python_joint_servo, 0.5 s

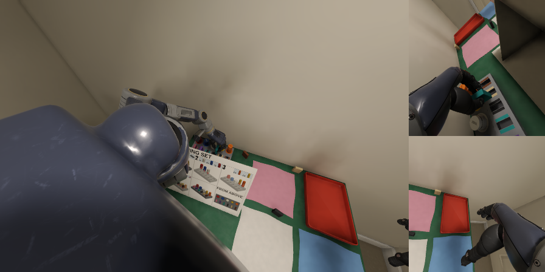R joints 59 57 -62 119 44 -98 34, 461 -239 377, 0 0 -100, 100 0 0, 96, tips 15 -12 123, 21 106 124, 4 106 125, -13 107 122, -28 104 102. L joints 79 75 -125 75 131 -40 -91, 411 359 114, 2 1 -100, -50 86 0, 9, tips 15 -34 124, 24 -58 126, 6 -58 125, -10 -42 56, -22 -42 51. Torso joints 727. Base. Head 52 52. Camera 79 60 801, 38 48 -79, 79 -62 0
right.servo_j([1.037, 0.995, -1.084, 2.079, 0.768, -1.714, 0.594])
right.gripper.move(0.096)
right.move_thumb(0.015, -0.012, 0.123)
right.move_index(0.021, 0.106, 0.124)
right.move_middle(0.004, 0.106, 0.125)
right.move_ring(-0.013, 0.107, 0.122)
right.move_little(-0.028, 0.104, 0.102)
left.servo_j([1.376, 1.302, -2.176, 1.315, 2.279, -0.705, -1.589])
left.gripper.move(0.009)
left.move_thumb(0.015, -0.034, 0.124)
left.move_index(0.024, -0.058, 0.126)
left.move_middle(0.006, -0.058, 0.125)
left.move_ring(-0.010, -0.042, 0.056)
left.move_little(-0.022, -0.042, 0.051)
torso.move(0.727)
base.move(0.000, 0.000, 0.000)
head.move(0.906, 0.909)

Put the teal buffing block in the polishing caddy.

right.servo_j([1.039, 0.991, -1.088, 2.079, 0.764, -1.710, 0.592])
left.servo_j([1.478, 1.279, -2.140, 1.274, 2.249, -0.809, -1.671])
left.gripper.move(0.000)
left.move_thumb(0.017, -0.048, 0.120)
left.move_index(0.023, -0.051, 0.123)
left.move_middle(0.005, -0.052, 0.122)
left.move_little(-0.021, -0.041, 0.052)
torso.move(0.729)
